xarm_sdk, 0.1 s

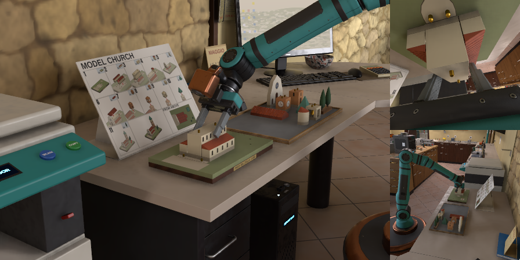R 717 24 90, 39 59 -71, -84 55 0, 55. Camera 693 1395 535, 4 -95 -31, -100 -4 -1
arm.set_servo_cartesian([717.5, 24.5, 89.6, 179.8, 45.0, -123.3])
arm.set_gripper_position(423)

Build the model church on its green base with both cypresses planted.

arm.set_servo_cartesian([717.0, 24.1, 97.2, 179.7, 45.0, -123.9])
